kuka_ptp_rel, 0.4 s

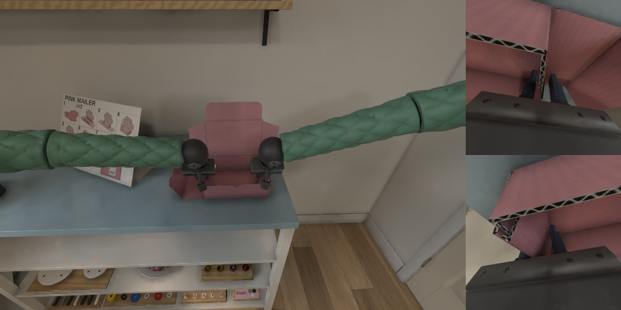R joints 106 39 -124 118 57 -59 91, 761 -140 28, 49 0 -87, -1 100 0, 26. L joints 89 40 -103 117 52 -74 85, 760 97 28, 49 0 -87, 0 100 0, 25. Torso joints 607. Base. Head -2 35. Camera 153 -3 563, 81 -3 -58, -3 -100 0

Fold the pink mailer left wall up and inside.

R: PTP_REL {A1 -0.04, A2 0.01, A3 -0.02, A4 0.04, A5 -0.12, A6 -0.01, A7 0.09}
R: GRIP(25.7)
L: PTP_REL {A1 -0.01, A2 0.03, A3 0.00, A4 0.10, A5 -0.06, A6 -0.04, A7 0.07}
L: GRIP(25.5)
SET_torso({t1 0.9})
